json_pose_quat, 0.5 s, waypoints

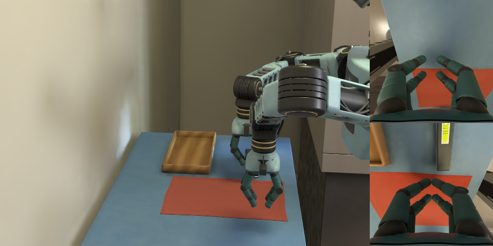R 383 -169 75, 0 0 -100, -100 -5 0, 0, tips 19 -8 131, 19 8 131, -19 9 131, -19 -7 131. L 335 137 88, 0 0 -100, 100 -1 0, 19, tips 19 18 131, 19 -18 131, -19 -18 131, -19 18 131. Base. Camera 363 1564 754, 11 -94 -31, -99 -12 0
{"right": {"position": [0.383, -0.169, 0.075], "rotation": [0.001, -0.724, 0.690, 0.000], "gripper": 0.000, "thumb": [0.019, -0.008, 0.131], "index": [0.019, 0.008, 0.131], "middle": [-0.019, 0.009, 0.131], "ring": [-0.019, -0.007, 0.131]}, "left": {"position": [0.335, 0.137, 0.088], "rotation": [0.001, 0.712, 0.703, -0.002], "gripper": 0.019, "thumb": [0.019, 0.018, 0.131], "index": [0.019, -0.018, 0.131], "middle": [-0.019, -0.018, 0.131], "ring": [-0.019, 0.018, 0.131]}, "base": [0.000, 0.000, 0.000]}

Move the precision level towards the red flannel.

{"right": {"position": [0.360, -0.280, 0.070], "rotation": [-0.001, -0.736, 0.676, 0.000], "gripper": 0.064, "thumb": [0.019, -0.041, 0.132], "index": [0.019, 0.040, 0.131], "middle": [-0.019, 0.040, 0.131], "ring": [-0.019, -0.040, 0.131]}}
